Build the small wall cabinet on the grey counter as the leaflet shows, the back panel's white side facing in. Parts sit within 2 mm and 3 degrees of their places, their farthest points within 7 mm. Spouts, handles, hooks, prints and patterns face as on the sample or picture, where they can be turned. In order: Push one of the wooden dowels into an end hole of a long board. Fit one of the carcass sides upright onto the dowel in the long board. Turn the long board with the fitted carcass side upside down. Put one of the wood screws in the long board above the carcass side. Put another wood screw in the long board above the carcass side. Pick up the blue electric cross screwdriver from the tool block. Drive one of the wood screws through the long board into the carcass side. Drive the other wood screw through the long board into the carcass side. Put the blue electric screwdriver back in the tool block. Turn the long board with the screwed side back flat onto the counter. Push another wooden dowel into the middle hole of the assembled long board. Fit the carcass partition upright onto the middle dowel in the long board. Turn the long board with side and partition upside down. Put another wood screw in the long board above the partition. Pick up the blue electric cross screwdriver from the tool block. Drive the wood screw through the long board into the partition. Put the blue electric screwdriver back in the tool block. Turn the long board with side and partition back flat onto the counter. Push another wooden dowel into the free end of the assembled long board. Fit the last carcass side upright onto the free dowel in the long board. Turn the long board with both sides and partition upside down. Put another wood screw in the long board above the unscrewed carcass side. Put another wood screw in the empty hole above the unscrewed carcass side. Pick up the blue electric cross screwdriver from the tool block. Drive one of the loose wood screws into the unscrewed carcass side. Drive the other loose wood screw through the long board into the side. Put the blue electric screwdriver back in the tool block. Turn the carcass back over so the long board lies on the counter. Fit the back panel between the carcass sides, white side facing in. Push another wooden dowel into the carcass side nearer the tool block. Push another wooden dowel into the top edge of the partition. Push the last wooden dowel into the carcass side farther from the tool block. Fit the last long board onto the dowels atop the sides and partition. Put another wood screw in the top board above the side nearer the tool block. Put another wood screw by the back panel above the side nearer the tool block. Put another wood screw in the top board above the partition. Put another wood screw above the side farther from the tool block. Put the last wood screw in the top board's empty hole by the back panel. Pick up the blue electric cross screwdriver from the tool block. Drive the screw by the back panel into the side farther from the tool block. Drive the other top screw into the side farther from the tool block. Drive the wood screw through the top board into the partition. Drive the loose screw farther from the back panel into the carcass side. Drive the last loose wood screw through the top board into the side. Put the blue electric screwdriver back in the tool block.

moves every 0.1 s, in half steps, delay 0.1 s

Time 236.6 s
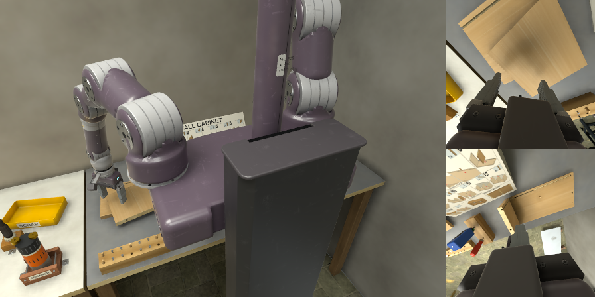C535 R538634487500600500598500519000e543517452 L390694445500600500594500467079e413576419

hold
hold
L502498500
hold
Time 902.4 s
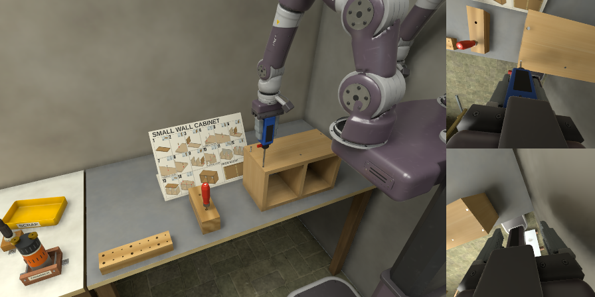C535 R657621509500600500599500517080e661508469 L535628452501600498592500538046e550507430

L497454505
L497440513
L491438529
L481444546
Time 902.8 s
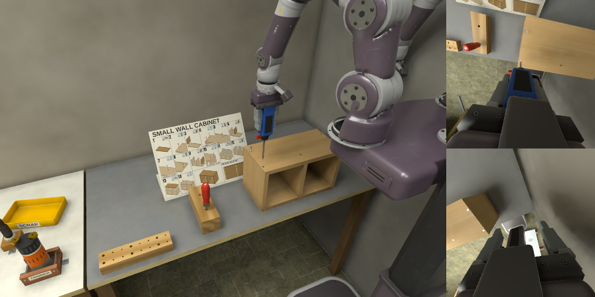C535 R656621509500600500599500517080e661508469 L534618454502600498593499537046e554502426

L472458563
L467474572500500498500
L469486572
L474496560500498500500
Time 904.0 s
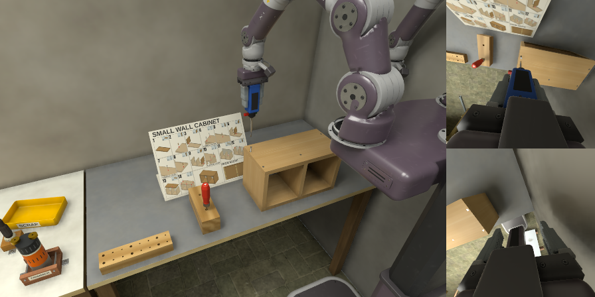C535 R656621509500600500599500517080e661508469 L524611477503600497593499538046e550506435

hold
hold
hold
L501506498
L503516497
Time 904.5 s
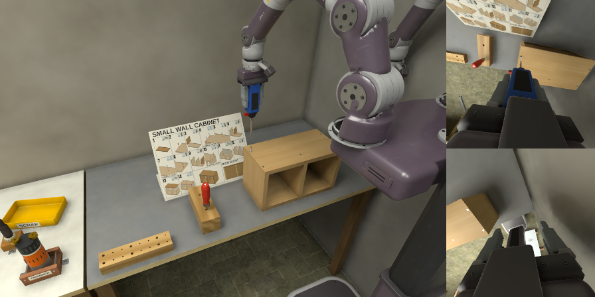C535 R656621509500600500599500517080e661508469 L524611477503600497593499538046e550506435

L503522497
L503524497
L505526497
L505526497
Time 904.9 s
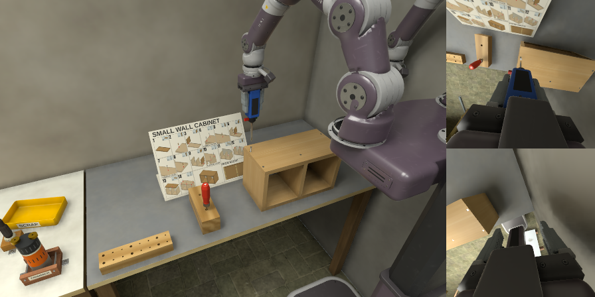C535 R656621510500600500599500517080e661508469 L525616477503600497593499538046e549509437

L505522495
L503518497
L501516498
L501514498
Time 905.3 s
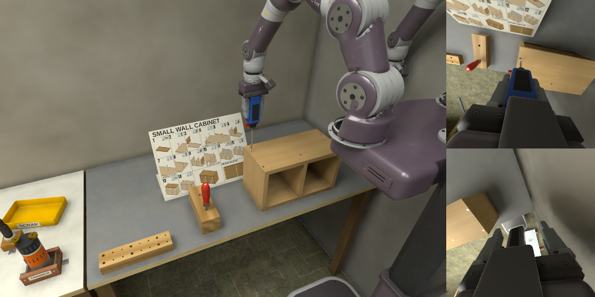C535 R656621509500600500599500517080e661508469 L526622477503600497593499538046e549512439

L501512498
L501518498
hold
L501520496
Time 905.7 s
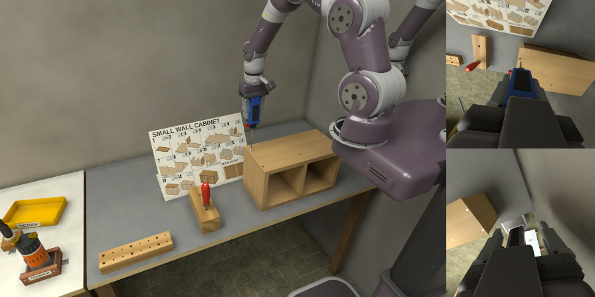C535 R657621509500600500599500517080e661508469 L526622477502600497593499538046e548512440

hold
L499522494
hold
L499524496
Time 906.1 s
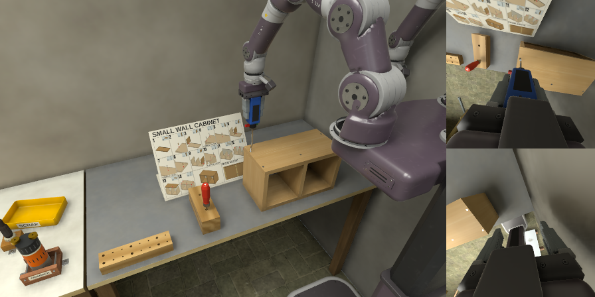C535 R657621509500600500599500517080e661508470 L526622477502600496593499538046e548513440

hold
L500526498
hold
hold
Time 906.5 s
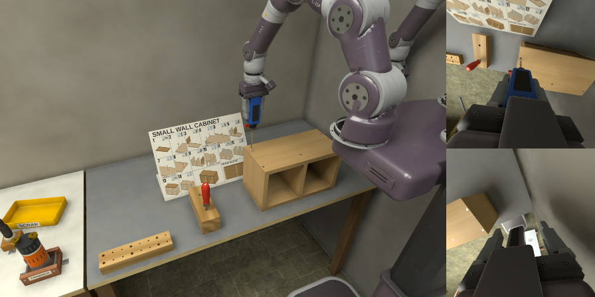C535 R657621509500600500599500517080e661508469 L526622477502600496593500538046e548513440

hold
hold
hold
hold
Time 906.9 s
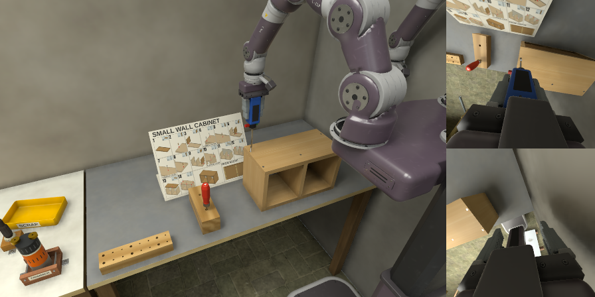C535 R657621509500600500599500517080e661508469 L526622477502600496593500538046e548513440

hold
hold
L500524498
hold
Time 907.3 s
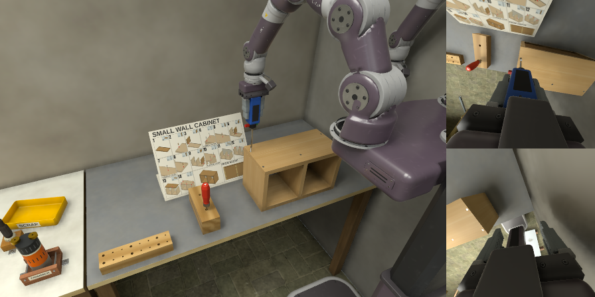C535 R657621509500600500599500517080e661508469 L526622477502600496593500538046e548513440

hold
hold
L501512498
L501500498
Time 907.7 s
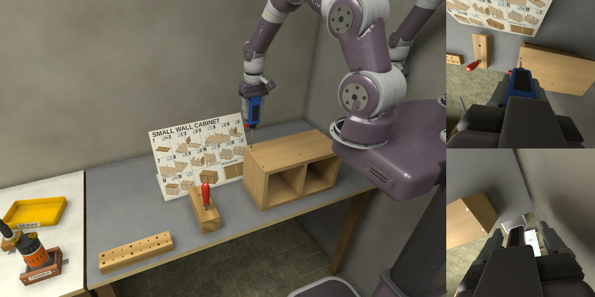C535 R657621509500600500599500517080e661508469 L526622477502600496593500538046e548513440

L500482498
L500464498
L503460495
L504468493
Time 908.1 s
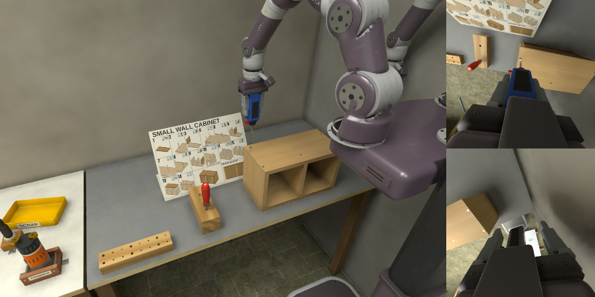C535 R656621510500600500599500517080e661508469 L525618477503600497593499538046e549510438

L503480495
hold
hold
hold
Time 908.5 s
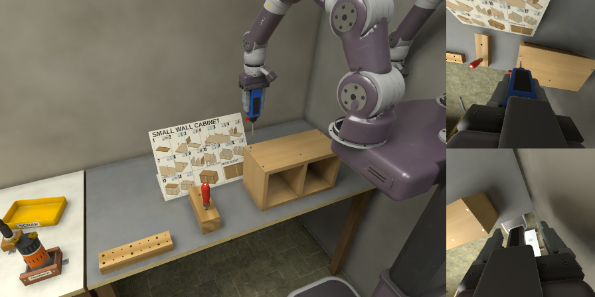C535 R656621509500600500599500517080e661508469 L526615476503600497593499538046e550508436

L500508498
L500516498
L500520498
L500518500
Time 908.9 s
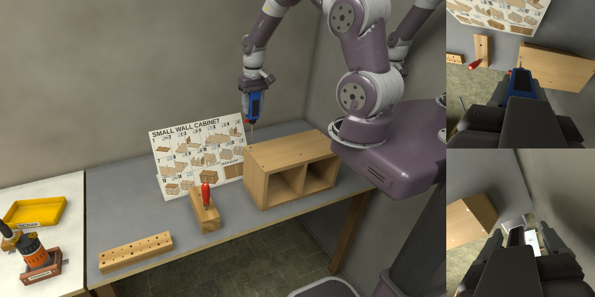C535 R656621509500600500599500517080e661508469 L525618477503600497593499538046e549509437

L500510500
hold
hold
hold
hold
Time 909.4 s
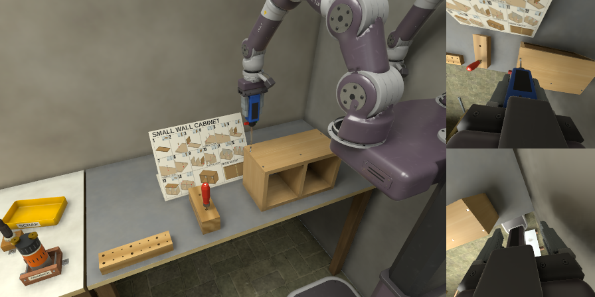C535 R656621510500600500599500517080e661508469 L525620477503600497593499538046e549511438

L501498498
hold
L501504498
L503510495
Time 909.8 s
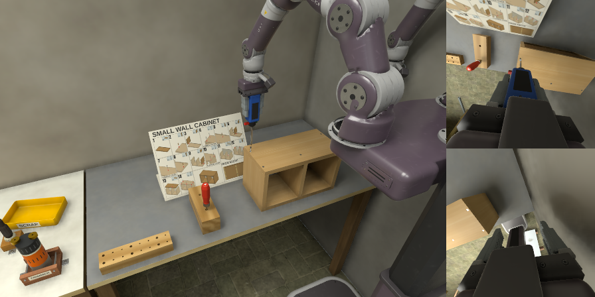C535 R656621509500600500599500517080e661508469 L525620477503600497593499538046e549511439

L503512495
L501512496
L501514496
L501518496
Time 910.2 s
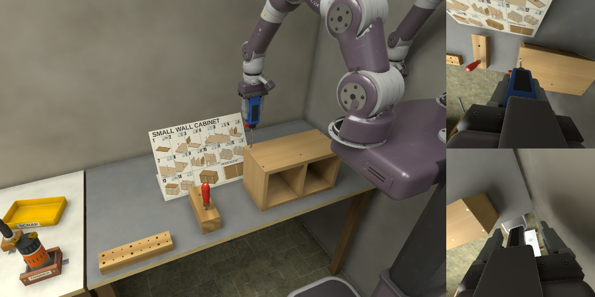C535 R657621509500600500599500517080e661508469 L525622477503600497593499538046e548512439

L501520496
L500522498
hold
L501518496
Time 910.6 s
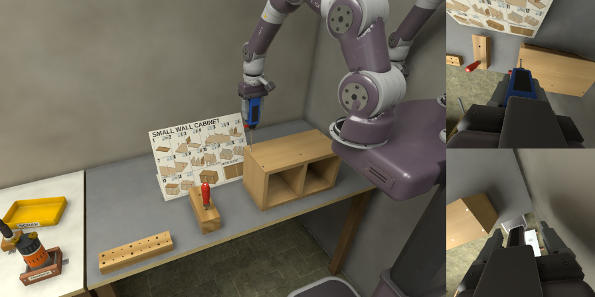C535 R657621509500600500599500517080e661508470 L525623477502600497592499538046e548513440

hold
L503520495
L503520495
hold
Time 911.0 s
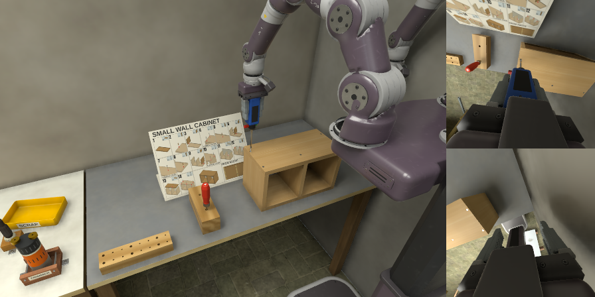C535 R657621509500600500599500517080e661508469 L525623477502600497592500538046e548513440

L503520495
L501520496500502498500
hold
hold
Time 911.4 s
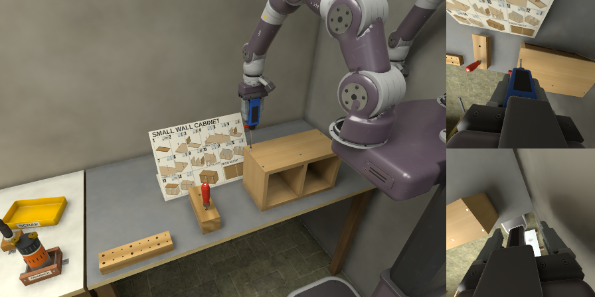C535 R657621509500600500599500517080e661508469 L525623477502600497592500538046e548513440

L503518495
hold
hold
L503522495
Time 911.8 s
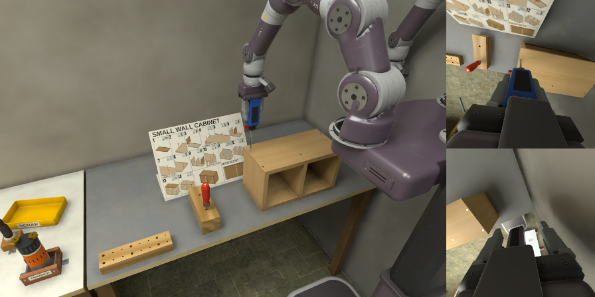C535 R657621509500600500599500517080e661508469 L525624477501600497592500538046e548514440

L503526495
L503528495
hold
L501528496
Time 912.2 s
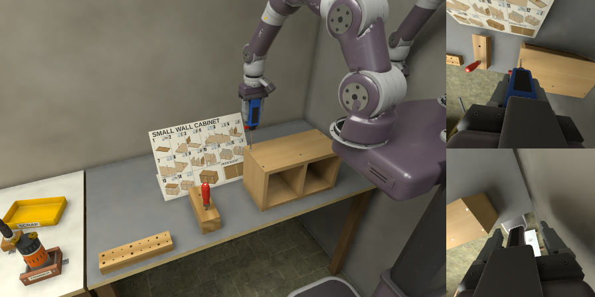C535 R657621509500600500599500517080e661508469 L525624477501600497592500538046e548514441

L501528496
hold
L501528496
hold
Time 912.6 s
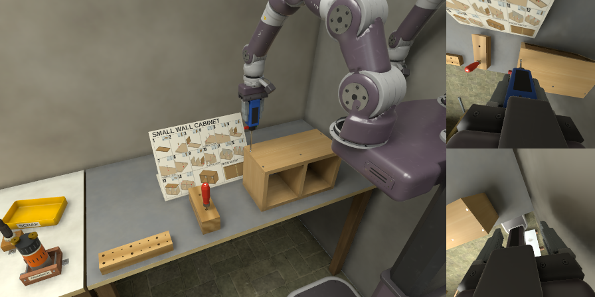C535 R657621509500600500599500517080e661508469 L525625477501600496592500538046e547514441

L503528495
hold
L501528496
L501528496
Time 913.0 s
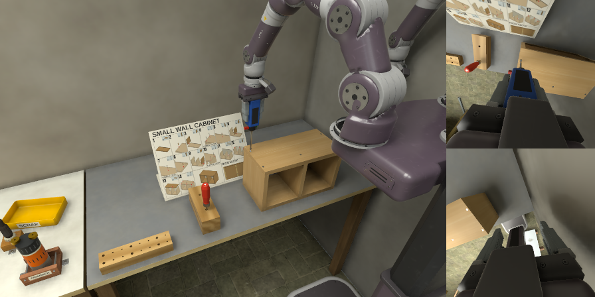C535 R657621509500600500599500517080e661508469 L525625477501600497592500539046e547514441

hold
hold
L503528495
hold
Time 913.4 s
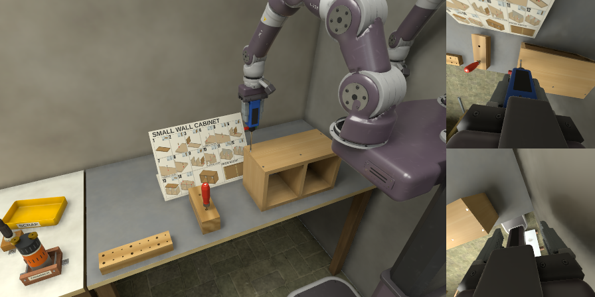C535 R657621509500600500599500517080e661508469 L525625477501600497592500539046e547515441

L501528496
L501528496
hold
hold
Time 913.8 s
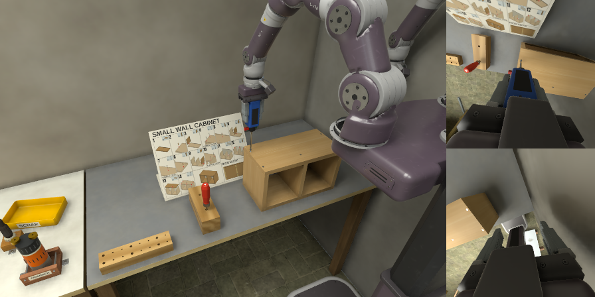C535 R657621509500600500599500517080e661508469 L525626477501600497592500539046e547515441

L503528495
hold
hold
L501528496
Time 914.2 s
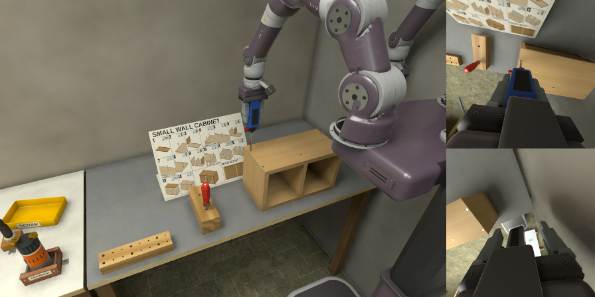C535 R657621509500600500599500517080e661508469 L525626477501600497592500539046e547515441

hold
hold
hold
hold
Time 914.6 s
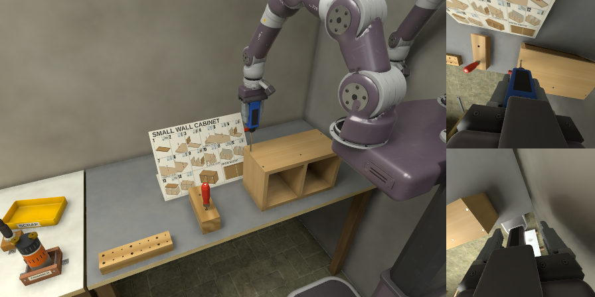C535 R657621509500600500599500517080e661508469 L525626477501600497592500539046e547515441

hold
hold
L503526495
L503528495
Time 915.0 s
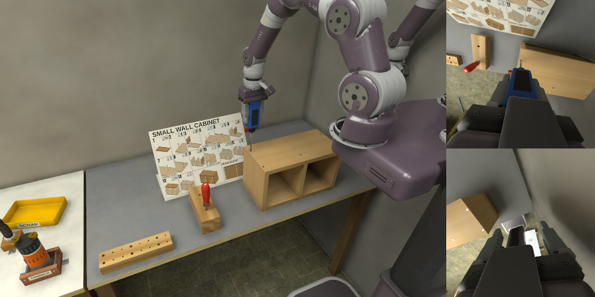C535 R657621509500600500599500517080e661508469 L525627477501600497592500539046e547515441

hold
hold
L501528496
hold
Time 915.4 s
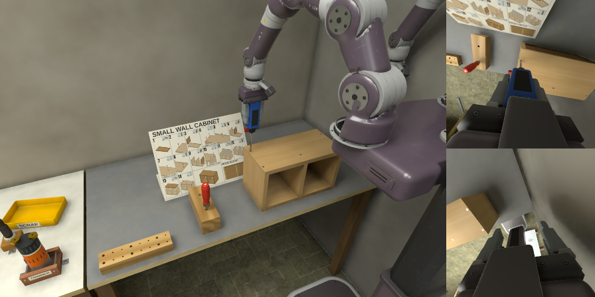C535 R657621509500600500599500517080e661508469 L525627477501600497592500539046e547516442

hold
hold
hold
L503526495
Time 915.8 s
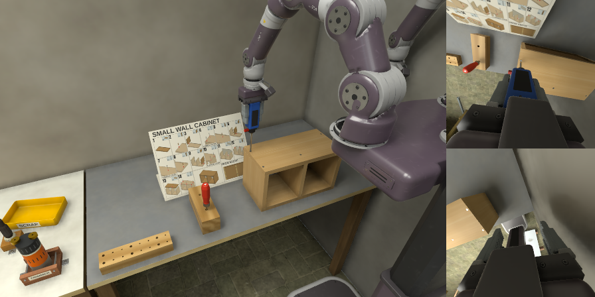C535 R657621509500600500599500517080e661508469 L525627477501600497592500539046e547516442

L503526495
hold
L501526496
L501526496
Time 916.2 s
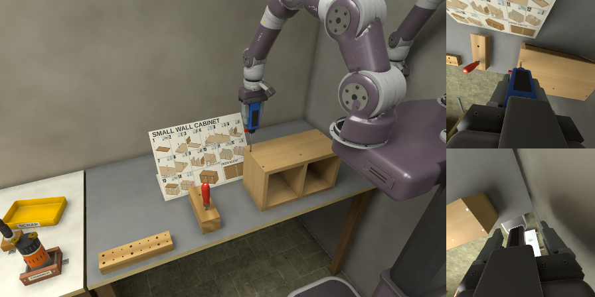C535 R657621509500600500599500517080e661508469 L525627477501600497592500539046e547516442

hold
L503526495
hold
L503526495
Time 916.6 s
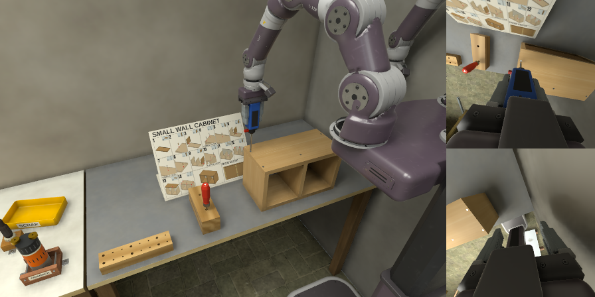C535 R657621509500600500599500517080e661508469 L525628477501600497592500539046e547516442

hold
L501526496
hold
L503526495
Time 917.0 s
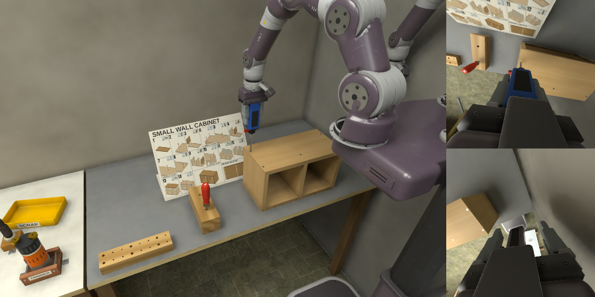C535 R657621509500600500599500517080e661508469 L525628477501600497592500539046e547516442

L503526495
hold
hold
L501526496
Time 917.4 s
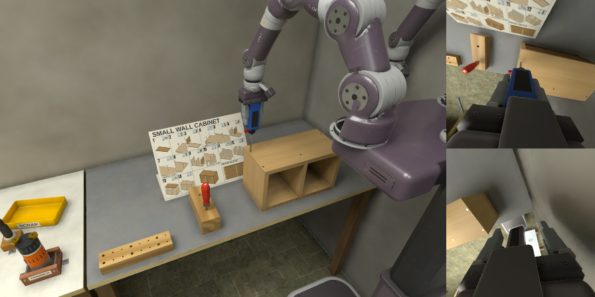C535 R657621509500600500599500517080e661508469 L525628477501600497592500539046e547516442

hold
hold
L503528495
hold
hold
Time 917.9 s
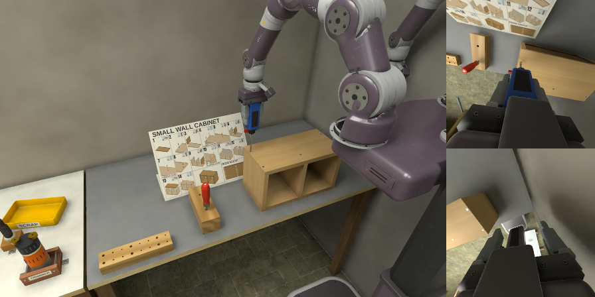C535 R657621509500600500599500517080e661508469 L525628477501600497592500540046e547517442

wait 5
L503530495
hold
hold
L501522496
L501514496
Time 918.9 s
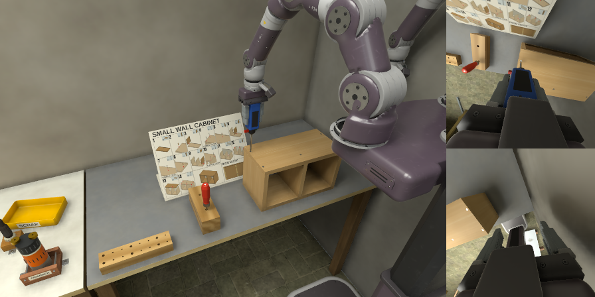C535 R657621509500600500599500517080e661508469 L525628477501600497592501540046e547517442

L501496496
L500478494
L491464488
L476462479
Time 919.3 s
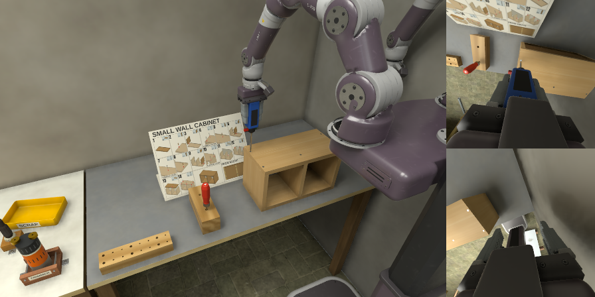C535 R656621510500600500599500517080e661508469 L524626477503600496593499537046e547515441

L455474470
L437492462
L420506460500500502500
L412516462
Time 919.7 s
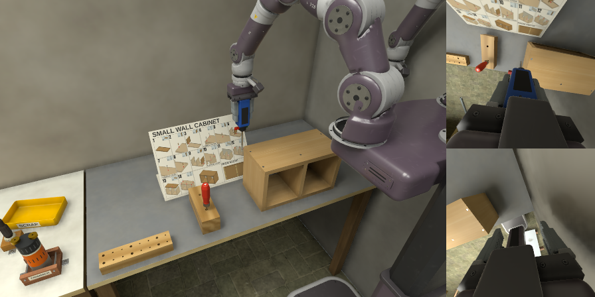C535 R657621509500600500599500517080e661508469 L514622470503600497593499537046e543513436

L409522465
L411526465
L418532463
L424540461501498504500
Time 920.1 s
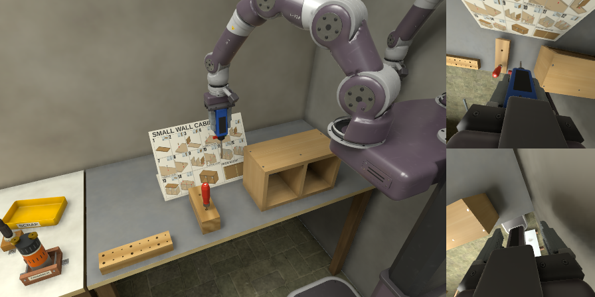C535 R656621510500600500599500517080e661508469 L494627463503600497593498537046e531519433

L432554461
L443562461
L454562464
L465554470
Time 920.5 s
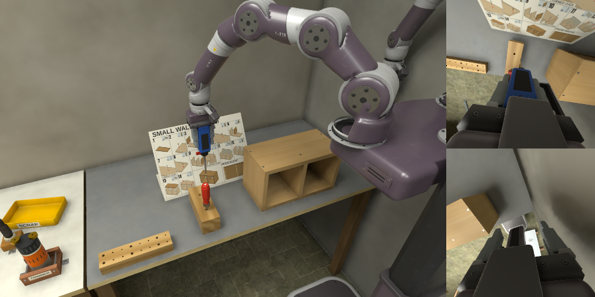C535 R656621509500600500599500517080e661508469 L479640455502600498592499538046e520531430

L478540477
L488522485
L498508492
hold
